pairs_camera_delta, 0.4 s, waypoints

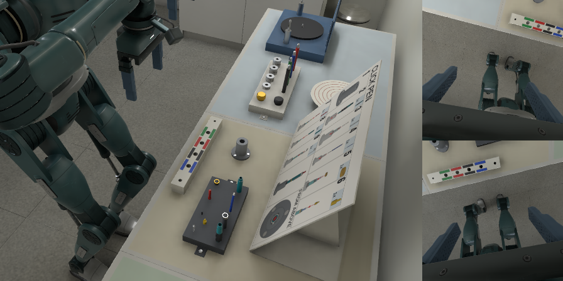R -142 -133 841, -4 71 71, -35 65 -67, 110. L -73 -350 1008, -4 71 70, -35 65 -67, 110. Base. Camera 803, 4 -71 -70

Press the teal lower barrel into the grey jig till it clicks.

R: position x=+14 y=+22 z=-5 grip=-38 | L: position x=+0 y=+0 z=+0 | base forward=+0 left=+0 turn_left=+0.0
